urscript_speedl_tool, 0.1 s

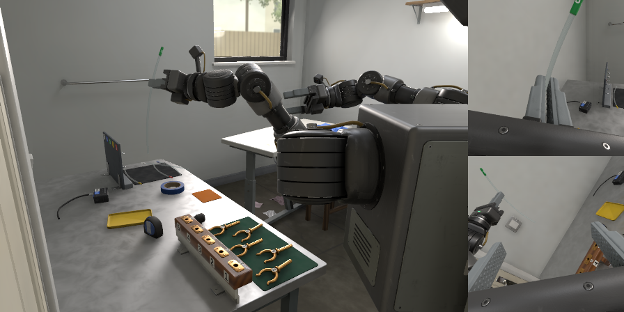R 163 161 1051, -99 14 -7, 2 57 82, 110. L -212 84 898, -86 0 51, 47 37 80, 4. Base. Camera 641, 0 30 95, 100 0 0

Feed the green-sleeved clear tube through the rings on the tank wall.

speedl(in_tool([0.001, 0.001, -0.007, 0.00, 0.00, 0.00]), a=5) # right
rq_move(0) # right
speedl(in_tool([0.000, 0.000, 0.000, 0.00, 0.00, 0.00]), a=5) # left
rq_move(255) # left
set_base([0.117, -0.002, -0.40])
